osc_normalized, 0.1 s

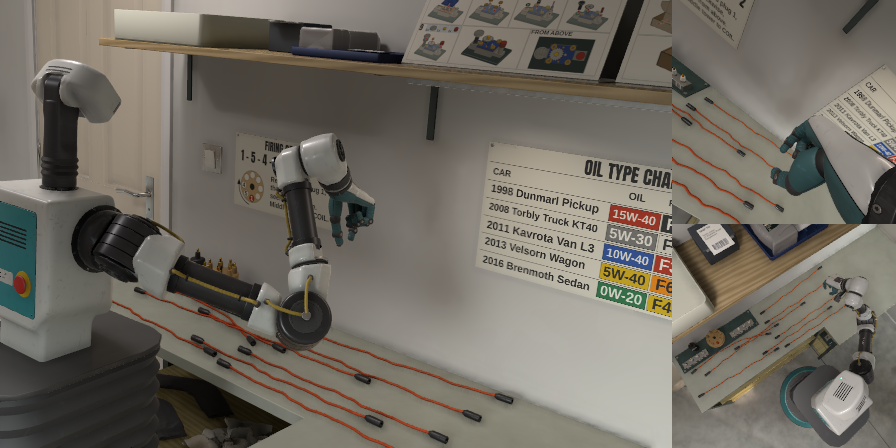R 447 -361 1185, 7 0 -100, 100 0 7, 14, tips 15 26 124, 16 67 125, 6 44 74, -10 40 67, -21 39 59. Base. Camera -797 -1197 1595, 80 55 -25, 58 -81 6

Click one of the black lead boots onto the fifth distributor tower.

[0.003, 0.001, 0.001, 0.000, 0.000, 0.000, 0.70, 0.000, 0.000, 0.000, 0.000, 0.000, 0.000, 0.000, 0.000, 0.000, 0.000, 0.000, 0.000, 0.000, 0.000, 0.000, 0.054, 0.073, 0.032]
